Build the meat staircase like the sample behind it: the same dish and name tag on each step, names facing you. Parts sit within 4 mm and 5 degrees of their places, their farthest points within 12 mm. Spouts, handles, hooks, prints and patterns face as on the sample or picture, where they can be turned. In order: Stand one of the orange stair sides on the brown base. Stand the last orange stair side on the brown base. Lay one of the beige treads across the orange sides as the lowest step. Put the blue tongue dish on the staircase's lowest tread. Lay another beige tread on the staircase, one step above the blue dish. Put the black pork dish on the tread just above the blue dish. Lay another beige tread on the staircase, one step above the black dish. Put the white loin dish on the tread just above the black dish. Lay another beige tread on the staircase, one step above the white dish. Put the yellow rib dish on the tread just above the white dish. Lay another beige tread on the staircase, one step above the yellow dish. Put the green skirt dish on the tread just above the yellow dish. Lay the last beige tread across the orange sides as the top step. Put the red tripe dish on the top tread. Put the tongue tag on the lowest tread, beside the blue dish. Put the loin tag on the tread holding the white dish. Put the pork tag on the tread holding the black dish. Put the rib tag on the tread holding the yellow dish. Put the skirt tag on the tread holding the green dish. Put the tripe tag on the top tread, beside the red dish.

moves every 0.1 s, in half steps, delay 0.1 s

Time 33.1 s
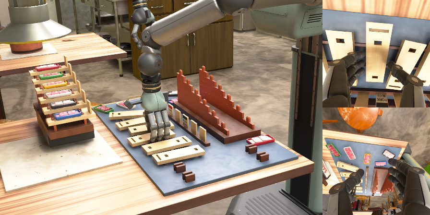C520 R484593693515596479581500559058t500461645i523537647m500537647r477537647e529509758 L491642576500600501460500592054t500537644i523465646m500465647r477465646e553533554

hold
hold
Lt500499500i500501500m500502500r500501500
Lt500495500i500505500m500505500r500504500
hold
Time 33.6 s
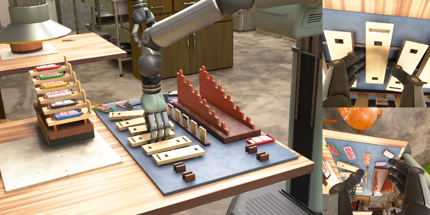C520 R484593693515596479581500559058t500461645i523537647m500537647r477537647e529509758 L491642576500600500460500592054t500537644i523465646m500465647r477465646e553534555

Li500505500m500505500
Lt500501500i500501500m500501500r500504500
Li500499500r500504501
Lr500504501
Lr500504500
L504502502r500505500
